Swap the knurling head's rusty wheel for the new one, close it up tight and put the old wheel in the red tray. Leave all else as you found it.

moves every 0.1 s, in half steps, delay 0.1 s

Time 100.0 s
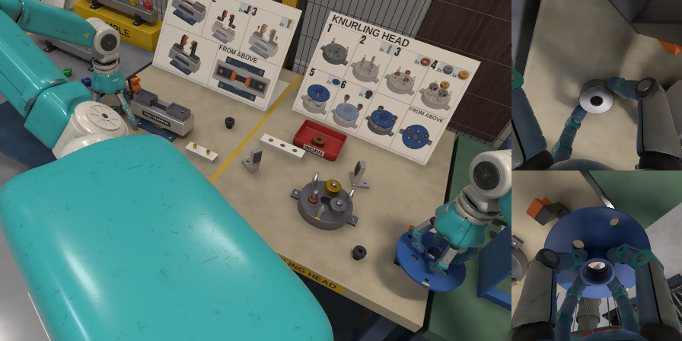C546 R598638338500600500460500408033t500477622i524500623m500524623r477500622e608592266 L421668454500600500569500573035t500523624i598500606m500475624r402500606e383578403

Ri467503479r533503479 Lt500492498m500510497
Ri467503479r533503479 L498498499t500490498m500513496
Ri467503479r533503479 Lt500488496m500516494
Ri467503479r533503479 Lt500487495m500518493
Ri467503479r533503479 Lt500486494
Ri467503479r533503479
Ri467503479r533503479
Ri467503479r533503479
Ri467503479r533503479 L498496499
Ri467503479r533503479 L498474499
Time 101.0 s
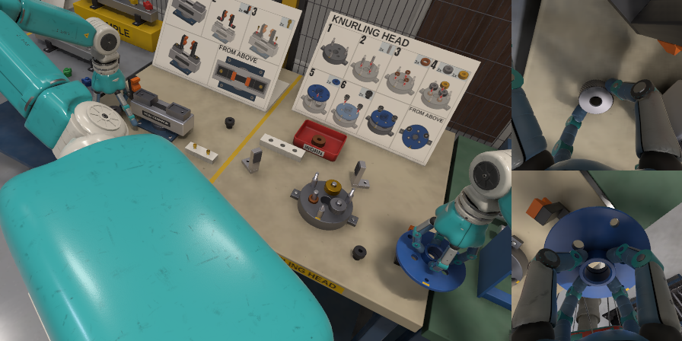C546 R598638338500600500460500408033t500477622i524500623m500524623r477500622e608592266 L421668454500600500569500573034t500522624i598500606m500475624r402500606e383578403

Ri467503479r533503479 L498442499
Ri467503479r533503479 L502410496
Ri467503479r533503479 L510390493e485494469
Ri467503479r533503479 L541404476500506500500e489502484
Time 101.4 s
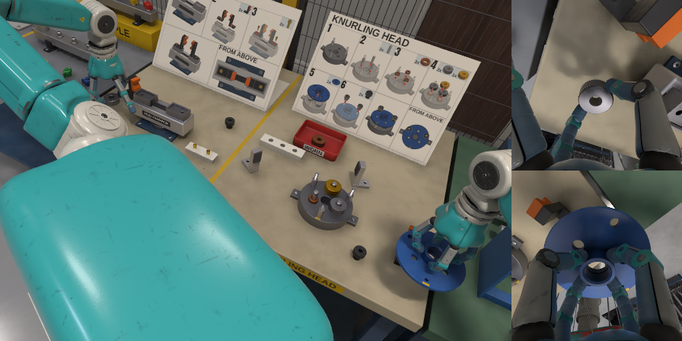C546 R598638338500600500460500408033t500477622i524500623m500524623r477500622e608592266 L422651454500600500569500573034t500522624i598500606m500475624r402500606e381576397

Ri467503479r533503479 L575438459500512500500
Ri467503479r533503479 L599470448500516500500
Ri467503479r533503479 L608488443500518500500
Ri467503479r533503479 L609496441498520499500
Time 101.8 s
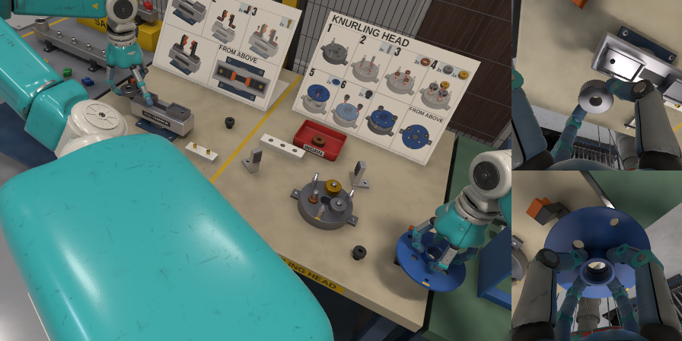C546 R598638338500600500460500408033t500477622i524500623m500524623r477500622e608592266 L445643442500600500578500563034t500522624i598500606m500475625r402500606e383577402

Ri467503479r533503479 L607498440498520499500
Ri467503479r533503479 L609498441500518500500
Ri467503479r533503479 L609496441500518500500
Ri467503479r533503479 L609496441498518499500
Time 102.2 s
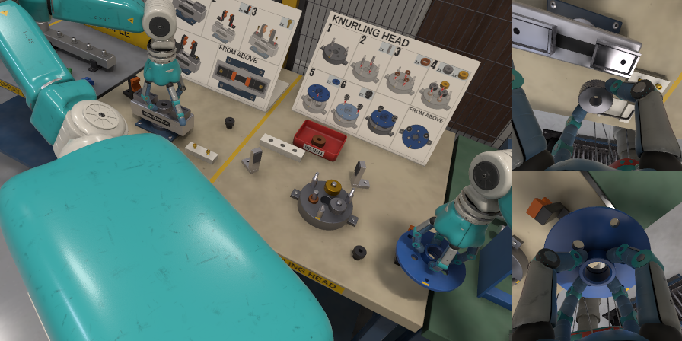C546 R598638338500600500460500408033t500477622i524500623m500524623r477500622e608592266 L466643431499600500585500553034t500522624i598500606m500475625r402500606e395582419

Ri467503479r533503479 L609496441498518499500
Ri467503479r533503479 L609496441500518500500e615534577
Ri467503479r533503479 L609496441501518498500
Ri467503479r533503479 L609496441501518498500
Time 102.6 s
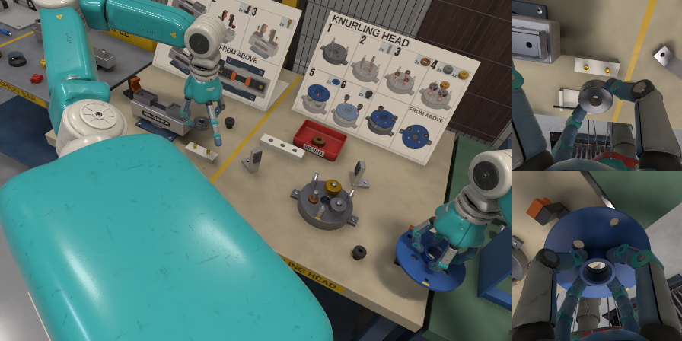C546 R598638338500600500460500408033t500477622i524500623m500524623r477500622e608592266 L491643418499600500592500540034t500522624i598500606m500475625r402500606e420590436

Ri467503479r533503479 L607496440498518499500
Ri467503479r533503479 L607496440498518499500
Ri467503479r533503479 L609496441501520498500e638510499
Ri467503479r533503479 L609496441501520498500
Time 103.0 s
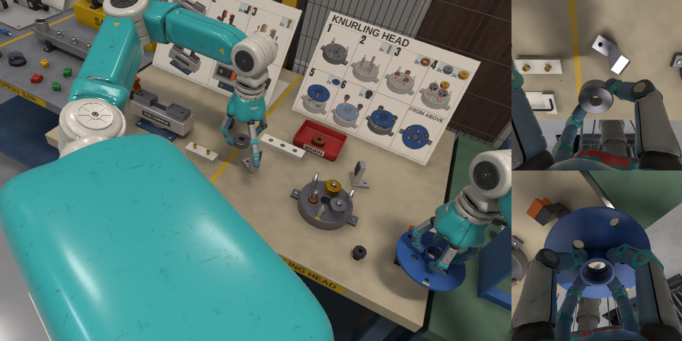C546 R598638338500600500460500408033t500477622i524500623m500524623r477500622e608592266 L515643405500600500596501527034t500522624i598500606m500475625r402500606e451594440

Ri467503479r533503479 L607494440500518500500
Ri467503479r533503479 L607496440500518500500
Ri467503479r533503479 L609498441501518498500
Ri467503479r533503479 L602504442499518497500
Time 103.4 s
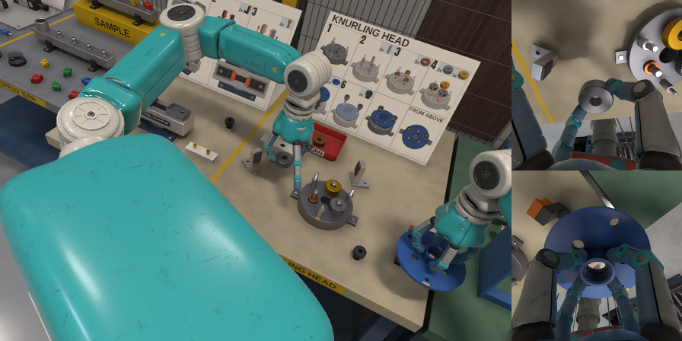C546 R598638338500600500460500408033t500477622i524500623m500524623r477500622e608592266 L542643391499600500599501512034t500522624i598500606m500475625r402500606e479596432

Ri467503479r533503479 L593512447499516497500
Ri467503479r533503479 L561526466501510498500
Ri467503479r533503479 L524540486501504498500
Ri467503479r533503479 L503530499
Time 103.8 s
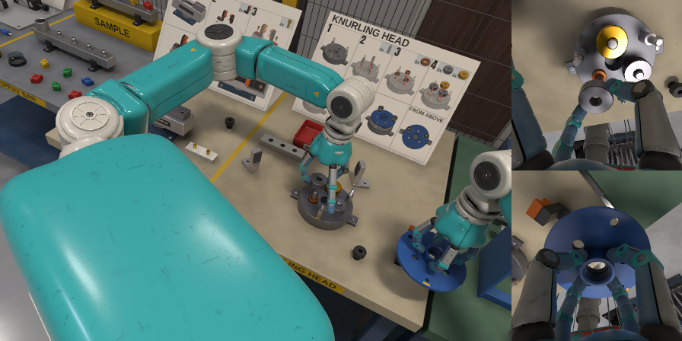C546 R598638338500600500460500408033t500477622i524500623m500524623r477500622e608592266 L553649384499600500600501505034t500522624i598500606m500475625r402500606e492600424

Ri467503479r533503479
Ri467503479r533503479 L499498497
Ri467503479r533503479
Ri467503479r533503479
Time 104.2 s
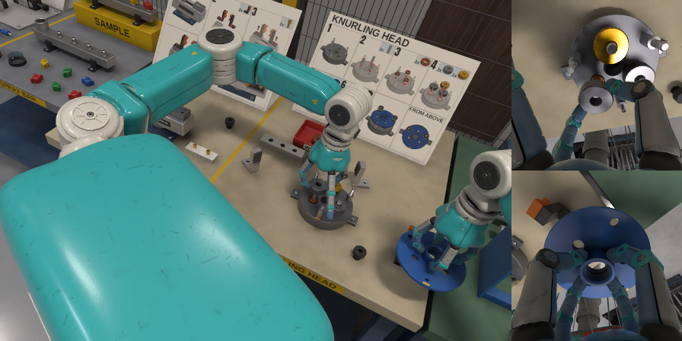C546 R598638338500600500460500408033t500477622i524500623m500524623r477500622e608592266 L553651384500600500600500505034t500522624i598500606m500475625r402500606e492601424

Ri467503479r533503479 L497498497
Ri467503479r533503479 L496500494
Ri467503479r533503479 L498504495
Ri467503479r533503479 L499506497
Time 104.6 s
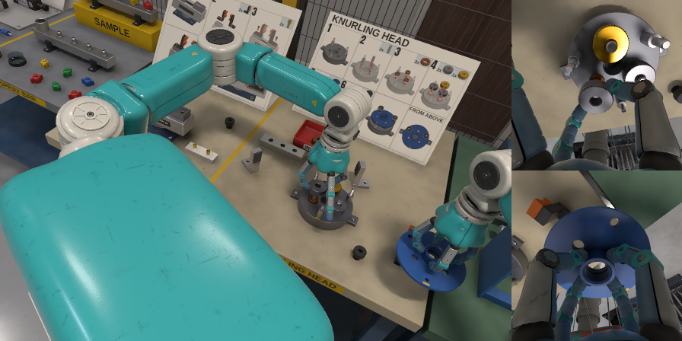C546 R598638338500600500460500408033t500477622i524500623m500524623r477500622e608592266 L553652384500600500600500505034t500522624i598500606m500475625r402500606e492601424

Ri467503479r533503479 L498506499
Ri467503479m500466478r533503479 L498506499
Ri467503479r533503479 L498508499
Ri467503479r533503479 L499508497
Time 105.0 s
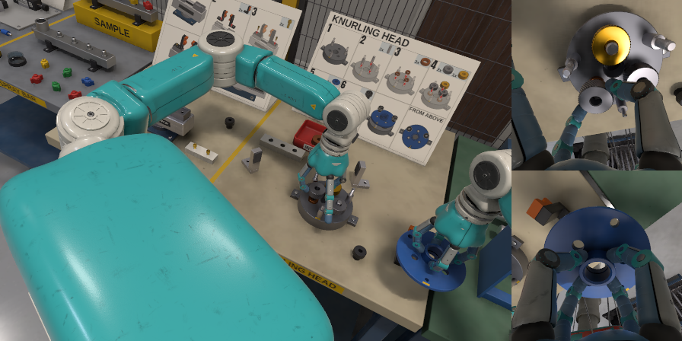C546 R598638338500600500460500408033t500477622i524500623m500524623r477500622e608592266 L553654384500600500600500505034t500522624i598500606m500475625r402500606e492602424

Ri467503479r533503479 L497506497
Ri467503479r533503479 L496506498
Ri467503479r533503479 L498506499
Ri467503479r533503479 L498506499
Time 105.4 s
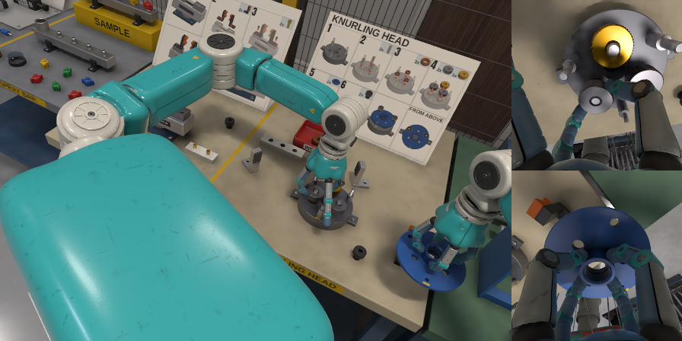C546 R598638338500600500460500408033t500477622i524500623m500524623r477500622e608592266 L553657384500600500600500505034t500522624i598500606m500475625r402500606e492604424

Ri467503479r533503479 L498506499
Ri467503479m500466479r533503480 L498506499
Ri467503479r533503480 L498504499
Ri467503479r533503479
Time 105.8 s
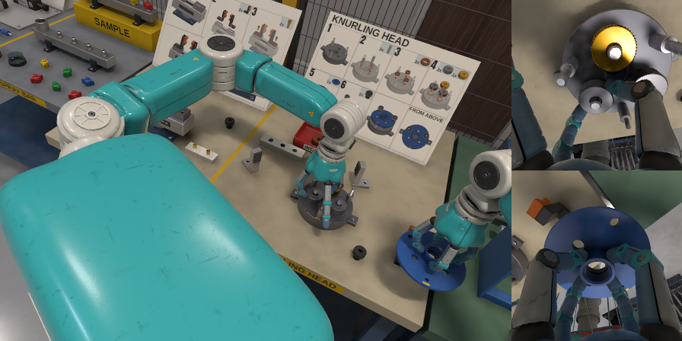C546 R598638338500600500460500408033t500477622i524500623m500524623r477500623e608592266 L553658384500600500600500505034t500522624i598500606m500475624r402500606e492605424

Ri467503479r533503479
Ri467503479r533503479
Ri467503479r533503479 Lt500507500m500495500
Ri467503479r533503479 Lt500517499m500490500
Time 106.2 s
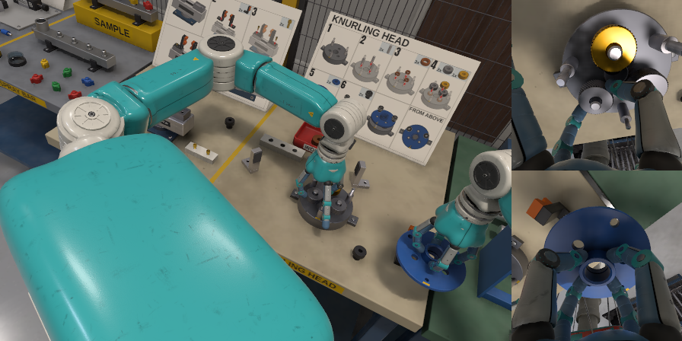C546 R598638338500600500460500408033t500477622i524500623m500524623r477500622e608592266 L553658384500600500600500505038t500525624i598500606m500473624r402500606e492605424

Ri467503479r533503479 Lt500514497m500489500
Ri467503479r533503479 Lt500514498m500491500
Ri467503479r533503479 Lt500501500m500499499
Ri467503479r533503480 Lt500496501m500503499
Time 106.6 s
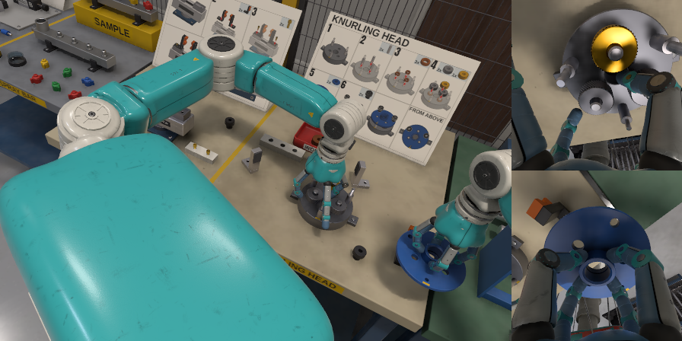C546 R598638338500600500460500408033t500477622i524500623m500524623r477500622e608592266 L553659384500600500600500505061t500539622i598500606m500464624r402500606e492605425

Ri467503479r533503480 Lt500493501m500504499
Ri467503479r533503479
Ri467503479r533503479
Ri467503479r533503479 Lt500499500
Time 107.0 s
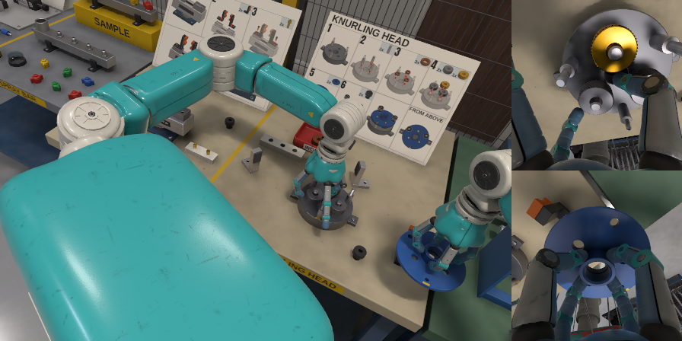C546 R598638338500600500460500408033t500477622i524500623m500524623r477500622e608592266 L553659384500600500600500505051t500532623i598500606m500468623r402500606e492605425

Ri467503479r533503480
Ri467503479r533503480
Ri467503479r533503479
Ri467503479r533503479 Lt500498500i487500510m500502500r514500510
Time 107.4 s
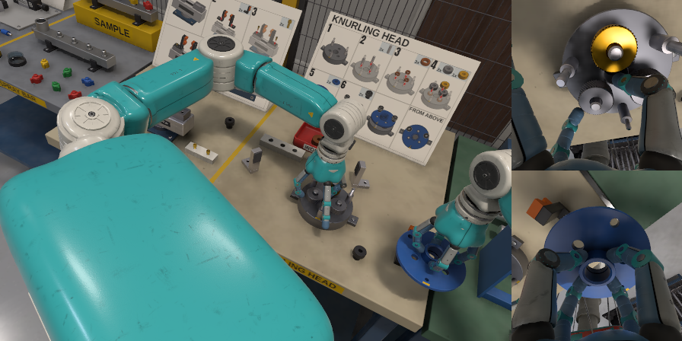C546 R598638338500600500460500408033t500477622i524500623m500524623r477500622e608592266 L553659384500600500600500505051t500532623i598500606m500468623r402500606e492605425

Ri467503479r533503479 L498476499i463500517r537500517
R496496500i467503479r533503480 L498448499i464500515r536500515
R483496519i467503479r533503480 L490424509500494500500i473500508r526500508
R466496542i467503479r533503480 L479412523500484500500i483500502r516500502
